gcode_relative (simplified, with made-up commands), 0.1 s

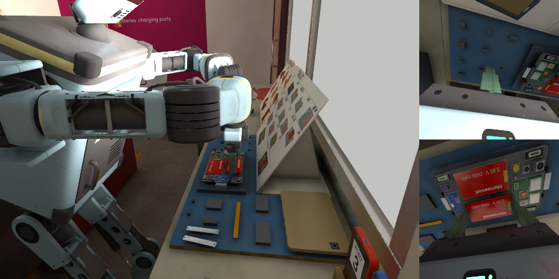R 437 77 60, 0 0 -100, 0 100 0, 93. L 408 301 76, 0 0 -100, -1 -100 0, 0. Base. Camera 491 -656 460, -16 90 -40, 99 15 -4

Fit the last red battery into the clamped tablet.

T1 G91 G1 X0.0 Y0.0 Z-2.0 A0.0 B0.0 C0.0 S85.0
